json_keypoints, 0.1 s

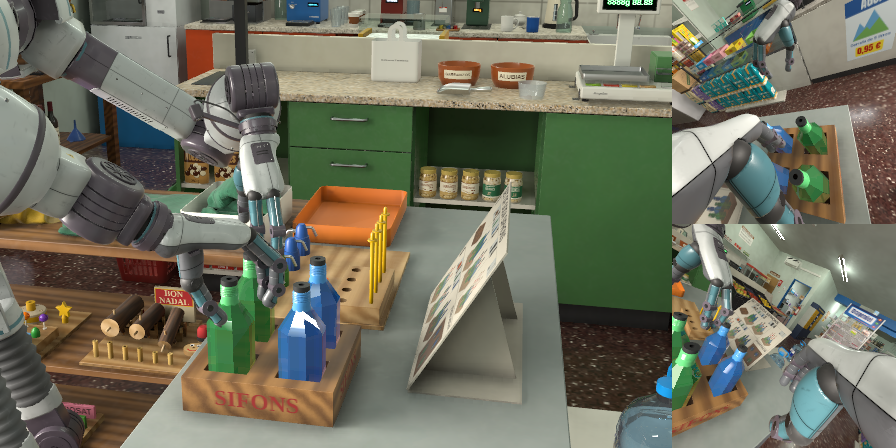R 480 -446 255, 30 10 -95, 89 32 32, 49, tips 22 23 153, 30 93 154, 6 93 154. L 493 -132 247, -5 18 -98, -30 93 19, 119, tips 22 12 152, 33 -126 155, 9 -129 154. Camera 538 -1571 743, 6 95 -32, 100 -6 1
{"right": {"points": [444.3, -458.6, 369.0, 449.5, -457.1, 244.2, 511.4, -435.1, 266.3], "thumb": [21.5, 23.2, 153.0], "index": [29.7, 93.3, 154.4], "middle": [6.0, 92.8, 154.0]}, "left": {"points": [499.4, -153.6, 364.8, 471.9, -66.9, 260.1, 514.0, -196.7, 233.8], "thumb": [21.8, 12.0, 152.1], "index": [33.4, -126.0, 154.9], "middle": [9.2, -129.5, 154.3]}}

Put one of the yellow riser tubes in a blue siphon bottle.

{"right": {"points": [444.3, -458.1, 369.4, 449.4, -456.7, 244.5, 511.6, -434.5, 266.7], "thumb": [21.6, 23.1, 152.9], "index": [29.7, 93.4, 154.1], "middle": [6.0, 92.6, 154.2]}, "left": {"points": [528.6, -129.2, 372.2, 502.1, -54.0, 263.8, 542.2, -167.6, 243.9], "thumb": [21.8, 0.0, 153.1], "index": [33.4, -120.0, 154.9], "middle": [9.2, -120.5, 154.3]}}
